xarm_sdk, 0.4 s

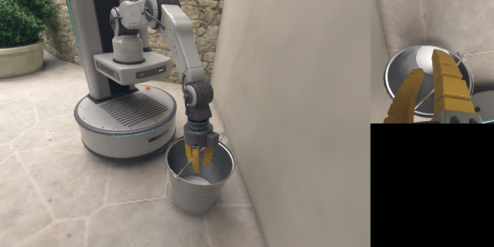R 624 -124 324, 17 -4 -98, -51 -86 -6, 34. Camera 843 -469 772, -53 63 -58, 73 68 7
arm.set_servo_cartesian([624.4, -123.6, 323.9, -176.7, -9.7, -31.3])
arm.set_gripper_position(287)

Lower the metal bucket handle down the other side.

arm.set_servo_cartesian([627.8, -144.9, 312.2, -176.3, -11.3, -33.2])
arm.set_gripper_position(735)
